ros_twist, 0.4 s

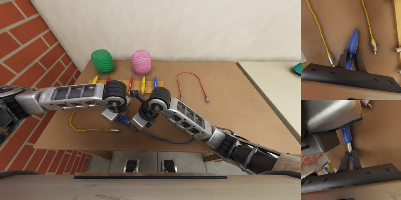R 285 70 24, -2 46 -89, 83 -49 -28, 11. L 330 152 22, 13 24 -96, 86 -51 -1, 23. Base. Head 0 54. Camera 113 0 451, 59 0 -81, 0 -100 0

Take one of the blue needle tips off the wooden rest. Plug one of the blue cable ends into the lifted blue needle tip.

right_twist: {linear: {x: -0.009, y: -0.014, z: 0.000}, angular: {x: -0.03, y: 0.03, z: 0.00}}
right_gripper: {position: 0.000}
left_twist: {linear: {x: 0.008, y: 0.013, z: 0.002}, angular: {x: 0.03, y: -0.03, z: 0.00}}
left_gripper: {position: 0.000}
cmd_vel: {linear: {x: 0.000, y: 0.000}, angular: {z: 0.000}}
head: {pan: 0.00, tilt: 0.00}
